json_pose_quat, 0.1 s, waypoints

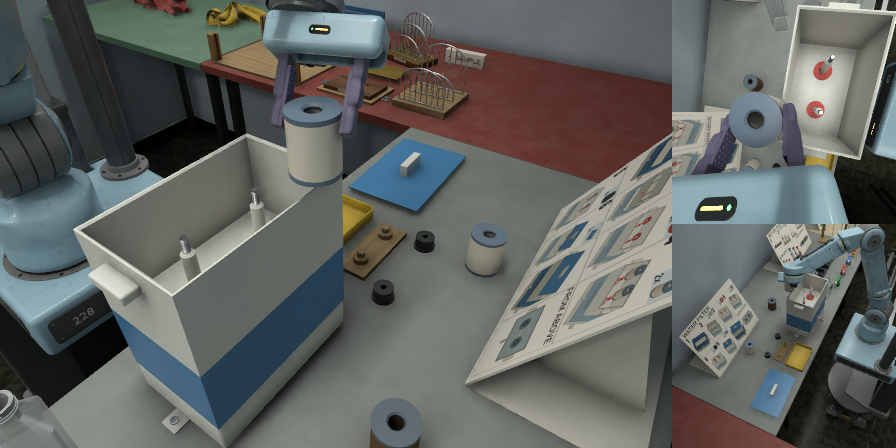R 475 113 328, 24 -58 -78, -93 -37 0, 51. Camera 756 -162 516, -50 60 -63, 78 63 -2
{"arm": {"position": [0.475, 0.113, 0.328], "rotation": [0.186, 0.781, -0.528, 0.277], "gripper": 0.051}}

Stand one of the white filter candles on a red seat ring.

{"arm": {"position": [0.429, 0.045, 0.316], "rotation": [0.217, 0.717, -0.611, 0.256], "gripper": 0.041}}
